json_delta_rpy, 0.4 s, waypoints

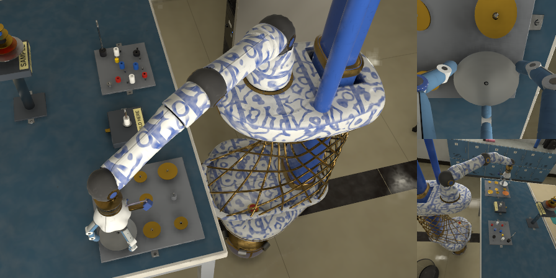R 591 372 834, 1 0 -100, 48 88 1, 96, tips 0 -57 147, 49 28 147, -47 27 146. Base. Camera 525 939 2028, -17 -55 -82, -97 25 3

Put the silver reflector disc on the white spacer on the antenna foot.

{"arm": {"position": {"x": -6.3, "y": -27.8, "z": 39.4}, "grip": 0.57, "thumb": {"thumb_x": 0.0, "thumb_y": 5.0, "thumb_z": 0.0}, "index": {"index_x": -7.0, "index_y": -3.5, "index_z": 0.0}, "middle": {"middle_x": 7.8, "middle_y": -4.5, "middle_z": -0.1}}, "base": {"forward": -0.1, "left": 0.2, "turn_left": 0.0}}
